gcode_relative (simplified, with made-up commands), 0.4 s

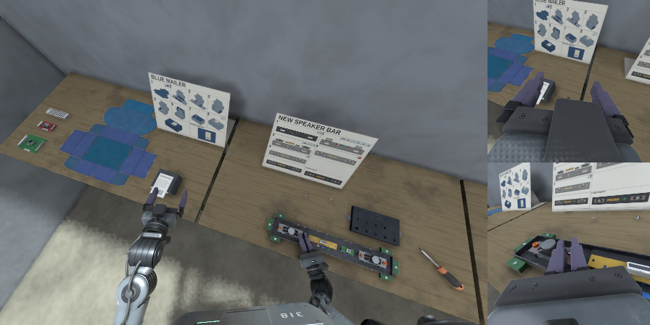R 186 -282 43, 98 13 -16, 13 -99 0, 14. L 370 252 312, 89 -6 -46, -15 -98 -15, 94. Base. Head -4 68. Camera 217 -4 945, 37 -3 -93, -7 -100 0

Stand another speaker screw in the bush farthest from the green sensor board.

T1 G91 G1 X1.9 Y-1.1 Z27.4 A-0.2 B1.0 C0.0 S13.6
